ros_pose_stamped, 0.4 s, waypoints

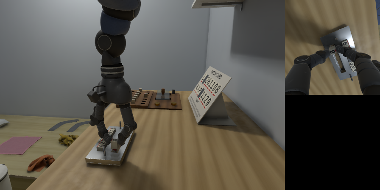R 154 -681 862, 0 0 -100, 40 92 0, 63, tips 0 -18 177, 15 18 178, -15 118 160. Base. Camera -299 -848 1122, 94 18 -27, 19 -98 -1
pose: {position: {x: 0.1536, y: -0.6805, z: 0.8622}, orientation: {x: 0.206, y: 0.979, z: 0.000, w: 0.001}}
gripper: {position: 0.0629}
thumb: {thumb_x: 0.0000, thumb_y: -0.0175, thumb_z: 0.1768}
index: {index_x: 0.0152, index_y: 0.0176, index_z: 0.1782}
middle: {middle_x: -0.0152, middle_y: 0.1183, middle_z: 0.1603}
base: {forward: 0.0000, left: 0.0000, turn_left: 0.000}

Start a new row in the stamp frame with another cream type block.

pose: {position: {x: 0.1536, y: -0.6802, z: 0.8526}, orientation: {x: 0.205, y: 0.979, z: 0.001, w: 0.001}}
gripper: {position: 0.0482}
thumb: {thumb_x: 0.0000, thumb_y: -0.0134, thumb_z: 0.1755}
index: {index_x: 0.0152, index_y: 0.0103, index_z: 0.1755}
middle: {middle_x: -0.0152, middle_y: 0.1185, middle_z: 0.1601}
